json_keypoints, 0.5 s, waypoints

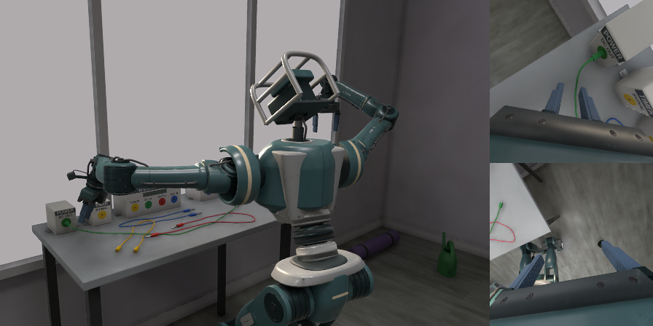R 361 -421 364, 0 0 -100, 0 -100 0, 110. L 446 591 88, 21 31 -93, 83 -55 1, 30. Base. Camera -911 749 562, 84 -50 -21, -51 -86 2
{"right": {"points": [361.6, -421.2, 484.5, 361.5, -356.1, 364.6, 361.4, -486.1, 364.4]}, "left": {"points": [420.6, 553.2, 198.9, 466.8, 576.7, 87.9, 425.3, 604.3, 87.6]}, "base": [0.0, 0.0, 0.000]}

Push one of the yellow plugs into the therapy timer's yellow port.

{"left": {"points": [391.2, 509.8, 198.6, 414.7, 555.0, 87.1, 364.9, 553.9, 87.3]}, "base": [0.0, -0.1, 0.000]}
